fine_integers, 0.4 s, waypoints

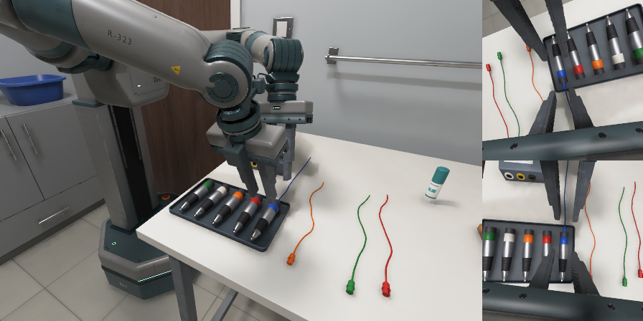R 690 -358 87, 14 34 -93, 97 -21 7, 32. L 706 -268 86, 12 -27 -96, -96 21 -18, 27. Camera 796 -748 377, -32 82 -47, 93 37 1
69034,-35822,8739,-22656,-18549,-4892,3203,70580,-26810,8575,18780,-23925,4453,2667

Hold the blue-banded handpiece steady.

69540,-35244,6931,-21730,-19426,-5287,3203,70500,-27398,6738,19660,-23136,4779,2667
